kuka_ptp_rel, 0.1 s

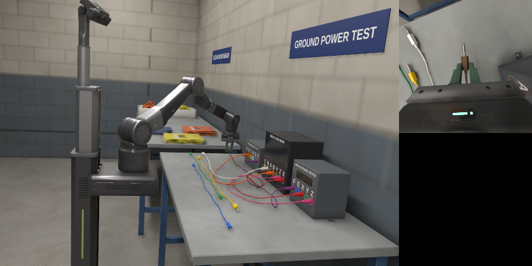R joints -40 67 43 15 55 -44, 648 472 911, 7 34 -94, 97 -22 0, 17. Torso joints 512. Base. Camera 84 -1546 1370, 18 97 -17, 98 -17 7

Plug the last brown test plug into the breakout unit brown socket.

PTP_REL {A1 -0.27, A2 -0.95, A3 1.29, A4 -1.28, A5 -1.33, A6 4.89}
GRIP(0.0)
